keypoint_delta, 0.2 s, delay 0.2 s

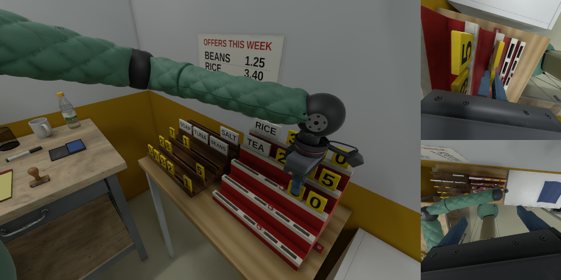R 211 -203 404, 0 100 0, 86 0 -51, 110. L 216 373 351, 0 100 0, -75 0 -66, 7. Camera 474, -1 53 85, 100 3 0

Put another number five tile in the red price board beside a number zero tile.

R500500500 L500501499489499491511499511
